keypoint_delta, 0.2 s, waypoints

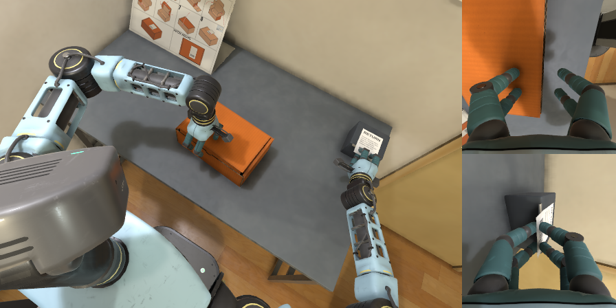R 528 724 368, 50 37 78, 19 -93 32, 0, tips 19 -7 131, 19 7 132, -19 7 131, -19 -7 131. L -12 686 371, 0 100 1, -58 1 -81, 57, tips 19 36 131, 19 -37 131, -19 -38 131, -19 35 131. Base. Camera 1564, 9 90 44, 99 -11 0

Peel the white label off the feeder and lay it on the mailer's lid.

R500498499t500511494i500482490m500485492r500515492 L502513504490494484495504491t500501500i500498499m500501500r500501500 B500500500
